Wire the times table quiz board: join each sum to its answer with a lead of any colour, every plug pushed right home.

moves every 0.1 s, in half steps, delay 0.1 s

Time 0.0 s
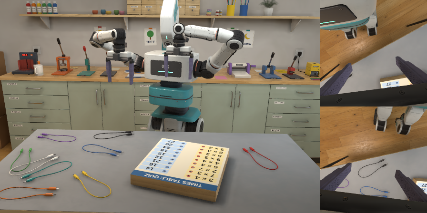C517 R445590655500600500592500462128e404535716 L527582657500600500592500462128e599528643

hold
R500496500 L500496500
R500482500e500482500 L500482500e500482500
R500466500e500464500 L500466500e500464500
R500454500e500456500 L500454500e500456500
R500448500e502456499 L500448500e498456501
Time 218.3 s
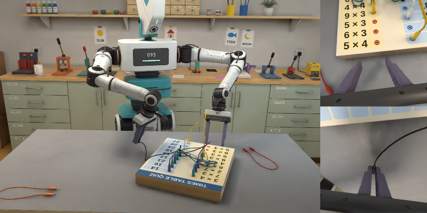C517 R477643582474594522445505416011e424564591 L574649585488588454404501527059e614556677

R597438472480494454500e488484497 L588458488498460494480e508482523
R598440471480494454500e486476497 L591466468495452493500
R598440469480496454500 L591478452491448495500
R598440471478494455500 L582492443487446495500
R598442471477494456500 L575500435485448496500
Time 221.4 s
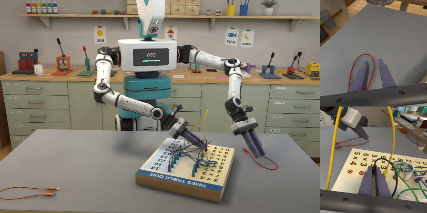C517 R554642555580552471465500406011e431589599 L616648550540573445419500441028e601566653

hold
hold
R498518501
R496528502
R496534502
R494542501
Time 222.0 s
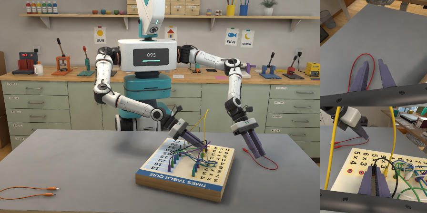C517 R554643555581551470465500406010e432590600 L616648550540573445419500441028e601566653

R492544501
R492544501
hold
hold
hold
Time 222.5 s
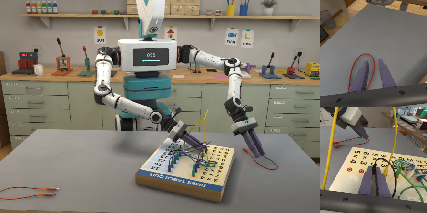C517 R554644555581550470466500406011e432591600 L616648550540573445419500441028e601566653

R494526502
R496516502
R498508501
R498500501
R498498501
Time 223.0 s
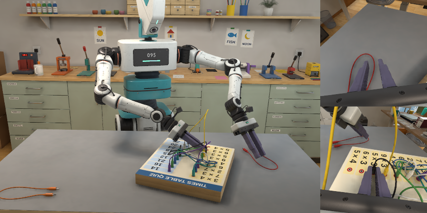C517 R554644555580552471465500406011e432591600 L616648550540573445419500441028e601566653

hold
hold
R498498501500500500510
hold
hold
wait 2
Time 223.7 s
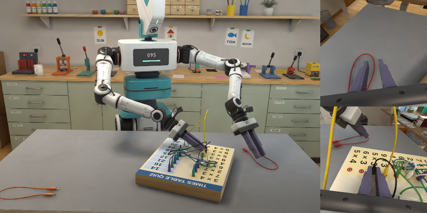C517 R554644555580553471465500406020e432590600 L616648550540573445419500441028e601566653

hold
hold
hold
R493492503 L514512483500498500500
R483482505 L527526467500496500500
R471468508e461488491 L522536471500496500500
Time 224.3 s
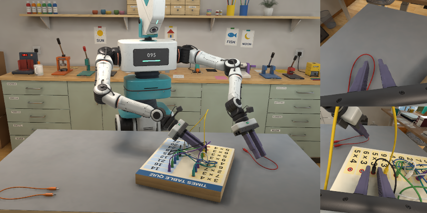C517 R554643556580553471465500406021e431590599 L618649548541573445420500440028e600567652

R460454513503502501507 L512538486
R451436519509504505500 L505532496
R442426523518506506500 L502522499500500500472
R427434527527510508500 L499512498
R409454532536514513500e431450492
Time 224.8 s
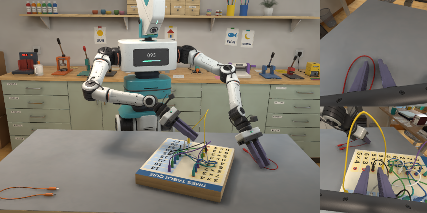C517 R542629560577557472462506408028e417584597 L621658544541573446421500439028e594573647

R395476534539516516500e424452500 L500508500500500500500
R386494534539518516500
R381504532540520518500
R377506527540522518500
R377506522538522518500
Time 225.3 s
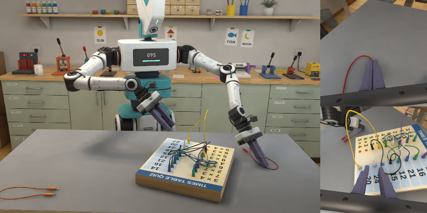C517 R512622569565574482445529422028e396574599 L621658544542573446421500439000e593573647

R377506518537524519500
R376506514535524522500
R375504512535524522500
R376506514534526523500e449468533
R375506512532528523500
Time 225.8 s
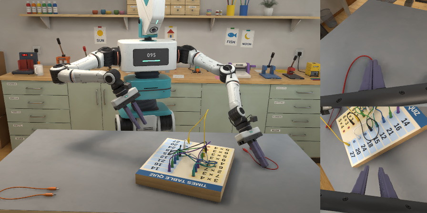C517 R478623575548588496424540449028e377567608 L621658544542573446421500439000e593573647

R375504512530528524500
R375504512530528524500
R375506512529528527500
R375506512527528528500
R375504512525530528500
